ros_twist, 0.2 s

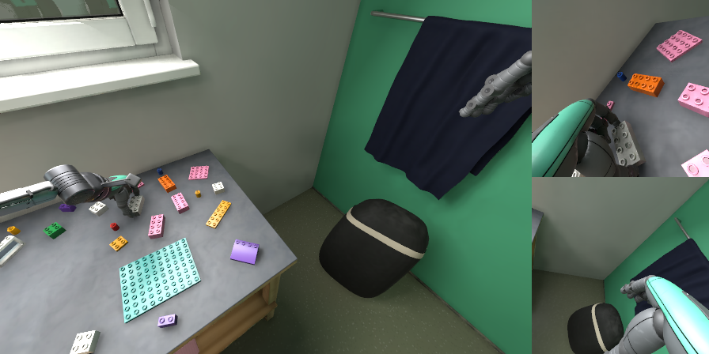R 396 -339 377, 0 0 -100, 100 0 0, 96, tips 15 -12 123, 21 106 124, 4 106 125, -13 107 122, -28 104 102. L 592 355 20, 0 0 -100, -99 -14 0, 38, tips 15 -10 124, 15 -83 125, 6 -44 70, -10 -40 62, -21 -39 56. Base. Head -4 32. Camera 185 -6 515, 71 -6 -70, -7 -100 2

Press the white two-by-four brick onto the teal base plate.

right_twist: {linear: {x: 0.000, y: 0.000, z: 0.000}, angular: {x: 0.00, y: 0.00, z: 0.00}}
right_gripper: {position: 0.096}
right_thumb: {thumb_x: 0.000, thumb_y: 0.000, thumb_z: 0.000}
right_index: {index_x: 0.000, index_y: 0.000, index_z: 0.000}
right_middle: {middle_x: 0.000, middle_y: 0.000, middle_z: 0.000}
right_ring: {ring_x: 0.000, ring_y: 0.000, ring_z: 0.000}
right_little: {little_x: 0.000, little_y: 0.000, little_z: 0.000}
left_twist: {linear: {x: 0.000, y: 0.000, z: 0.000}, angular: {x: 0.00, y: 0.00, z: 0.00}}
left_gripper: {position: 0.023}
left_thumb: {thumb_x: 0.000, thumb_y: 0.000, thumb_z: 0.000}
left_index: {index_x: 0.000, index_y: 0.000, index_z: 0.000}
left_middle: {middle_x: 0.000, middle_y: 0.000, middle_z: -0.010}
left_ring: {ring_x: 0.000, ring_y: 0.001, ring_z: -0.008}
left_little: {little_x: 0.001, little_y: -0.005, little_z: -0.008}
cmd_vel: {linear: {x: 0.000, y: 0.000}, angular: {z: 0.00}}
head: {pan: 0.00, tilt: 0.00}
